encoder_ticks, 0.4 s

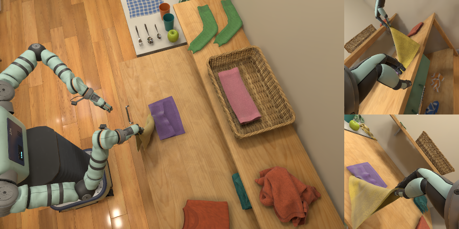R joints 58 15 -13 97 50 -110 56, 616 -89 1047, 23 5 -97, 95 20 24, 0, tips 13 32 105, 18 40 105, 7 44 107. L joints 46 68 -53 124 51 -42 47, 472 140 917, 23 -21 -95, -71 64 -31, 28, tips 12 -19 105, 18 -59 105, 4 -60 106. Torso joints 249. Base. Camera 699 -484 2130, 8 37 -93, 96 -29 -4
2705,2218,1903,3151,2620,794,2690,0,13,32,105,18,40,105,7,44,107,2569,2823,1445,3459,2633,1571,2587,28,12,-19,105,18,-59,105,4,-60,106,249,0,0,2048

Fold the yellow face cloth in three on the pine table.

2705,2207,1908,3162,2639,750,2711,0,16,61,92,15,23,96,4,33,100,2572,2818,1442,3450,2634,1573,2582,28,12,-19,105,18,-59,105,4,-60,106,249,0,0,2048
